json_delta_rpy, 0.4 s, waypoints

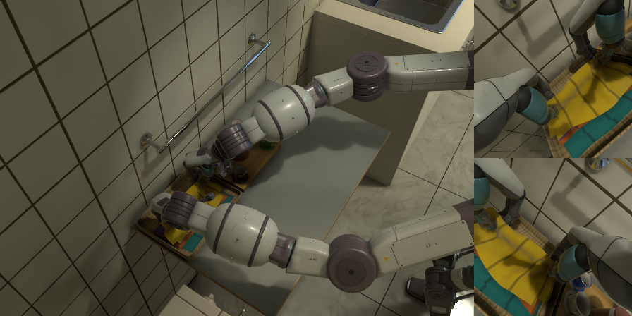R 959 209 62, 0 0 -100, 100 -1 0, 0, tips 22 51 152, 30 70 154, 6 68 153. L 984 387 57, 0 0 -100, -90 43 0, 0, tips 22 -51 151, 30 -70 153, 6 -69 153. Base. Camera 507 987 1278, 24 -58 -78, -94 -35 -2

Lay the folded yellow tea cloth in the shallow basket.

{"right": {"position": {"x": 4.8, "y": -4.1, "z": -9.5}, "thumb": {"thumb_x": 0.0, "thumb_y": 0.5, "thumb_z": 0.0}, "index": {"index_x": 0.0, "index_y": -2.5, "index_z": -0.5}, "middle": {"middle_x": 0.0, "middle_y": 2.0, "middle_z": 0.5}}, "left": {"position": {"x": 3.4, "y": -4.2, "z": -6.3}, "rotation": {"roll": -0.1, "pitch": 0.5, "yaw": 0.0}, "thumb": {"thumb_x": -0.5, "thumb_y": 1.0, "thumb_z": 0.0}, "index": {"index_x": -0.6, "index_y": 1.4, "index_z": 0.1}, "middle": {"middle_x": 0.0, "middle_y": -2.0, "middle_z": 0.5}}, "base": {"forward": 0.0, "left": -0.1, "turn_left": 0.0}}
